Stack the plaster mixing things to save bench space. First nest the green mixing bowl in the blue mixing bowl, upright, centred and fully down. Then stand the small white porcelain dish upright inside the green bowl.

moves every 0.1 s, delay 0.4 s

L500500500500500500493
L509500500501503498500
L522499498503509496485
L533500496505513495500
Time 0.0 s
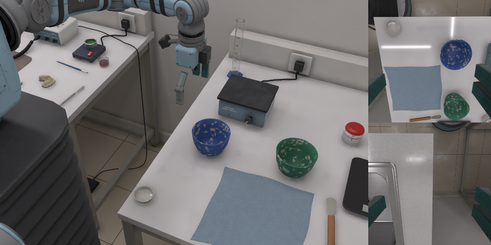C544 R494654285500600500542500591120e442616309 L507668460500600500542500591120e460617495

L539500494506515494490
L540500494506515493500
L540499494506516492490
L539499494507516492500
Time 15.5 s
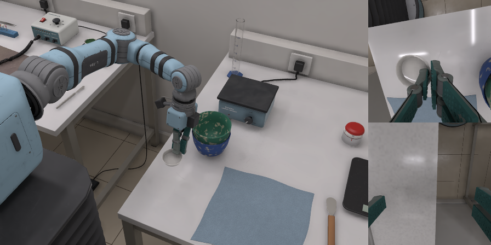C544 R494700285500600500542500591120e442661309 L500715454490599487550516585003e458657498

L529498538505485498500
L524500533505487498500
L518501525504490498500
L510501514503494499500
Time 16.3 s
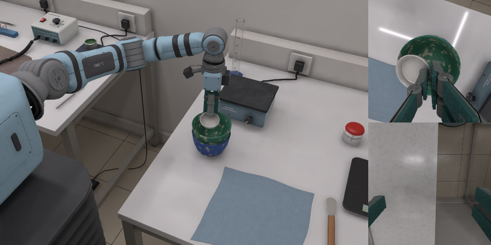C544 R494700285500600500542500591120e442661309 L524706483499600492511509599003e466662491

L500502500
L500512500
L500523500
L500533500
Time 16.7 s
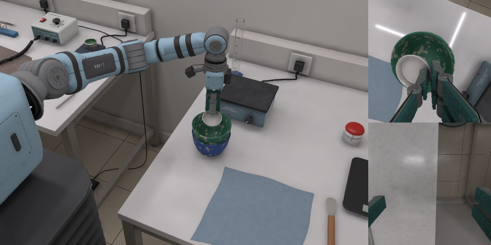C544 R494700285500600500542500591120e442661309 L525706484499600493509507599003e467663490

L500537501
L500535502
L500530502
L500523501
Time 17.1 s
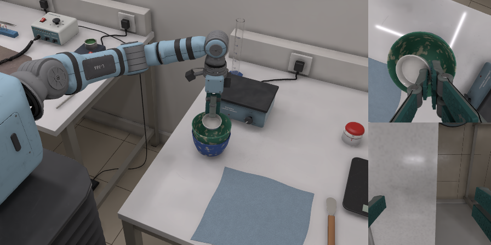C544 R494700285500600500542500591120e442661309 L525711484499600493509507599003e467665489

L500516501
L500508501
hold
hold
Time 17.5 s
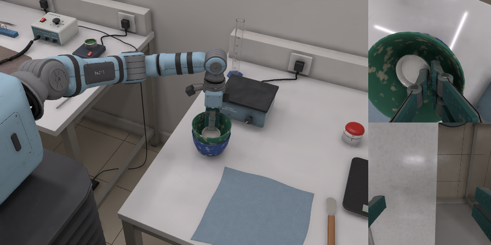C544 R494700285500600500542500591120e442661309 L525725485499600493509507599003e466671487

hold
hold
L500499499500500500510
L499497499500500500506
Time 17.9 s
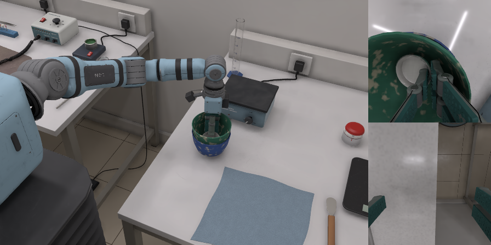C544 R494700285500600500542500591120e442661309 L525730485499600493509507599003e465673486

L499488499
L499477499
L500465498
L499458498499500500506
L500455503
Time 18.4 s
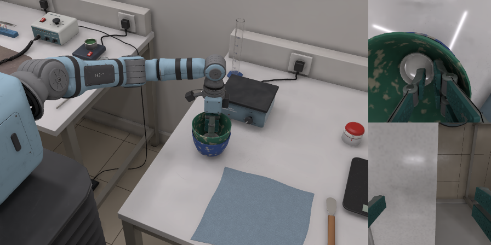C544 R494700285500600500542500591120e442661309 L525729485499600493509507599012e465673486

L500456511499500500540
L501462523499500500537
L502469532500500501540
L503475534500500501538
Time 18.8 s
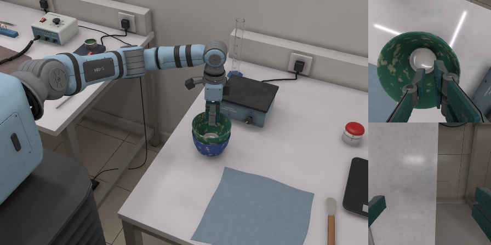C544 R494700285500600500542500591120e442661309 L525714484500600493509507599018e465667489

L503481528
L501489516
hold
hold
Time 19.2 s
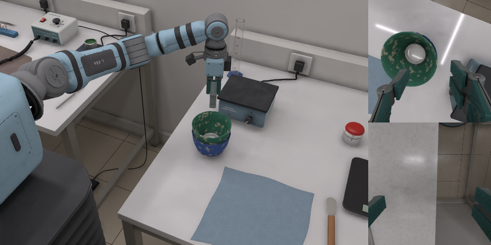C544 R494700285500600500542500591120e442661309 L526700494500600492509508599073e468659490

hold
hold
hold
hold
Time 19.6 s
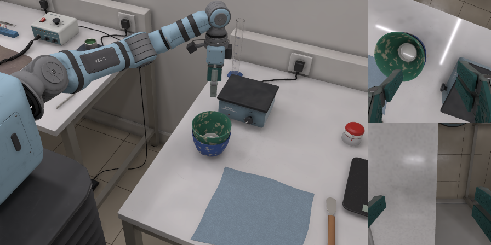C544 R494700285500600500542500591120e442661309 L526696500500600492509508599080e472656488

hold
hold
hold
hold
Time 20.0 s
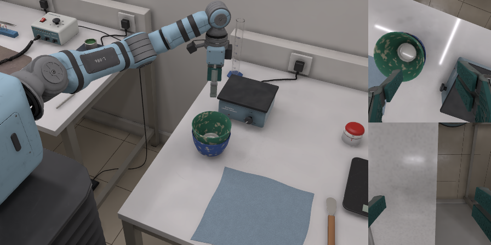C544 R494700285500600500542500591120e442661309 L526696500499600493509507599080e472657488

hold
hold
hold
hold
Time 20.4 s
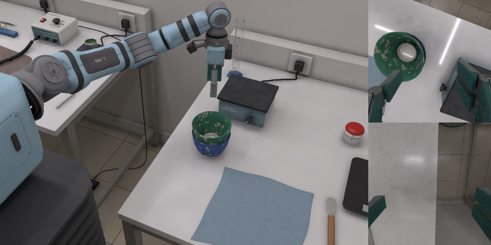C544 R494700285500600500542500591120e442661309 L526696500500600493509507599080e472657488

done
